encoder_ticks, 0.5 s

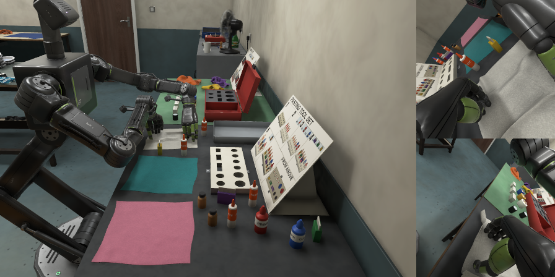R joints 54 9 -73 106 56 -69 -6, 335 139 15, 8 1 -100, -1 100 0, 59, tips 15 12 125, 21 88 125, 4 83 125, -12 83 122, -28 86 109. L joints 59 39 -62 86 92 -68 -56, 506 130 13, 9 0 -100, 0 100 0, 0, tips 14 -67 108, 20 -54 123, 5 -41 111, -13 -84 122, -27 -86 109. Torso joints 359. Base. Camera 594 -1122 620, 1 90 -44, 100 0 2
2661,2149,1213,3249,2683,1257,1981,59,15,12,125,21,88,125,4,83,125,-12,83,122,-28,86,109,2717,2493,1346,3024,3098,1272,1408,0,14,-67,108,20,-54,123,5,-41,111,-13,-84,122,-27,-86,109,359,0,0,2048

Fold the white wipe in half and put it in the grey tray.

2657,2153,1211,3248,2682,1260,1978,61,16,7,124,21,82,125,4,84,126,-12,84,122,-28,86,109,2715,2491,1345,3021,3098,1273,1405,63,13,-18,124,7,-112,118,3,-81,125,-13,-84,122,-27,-85,109,359,0,0,2048
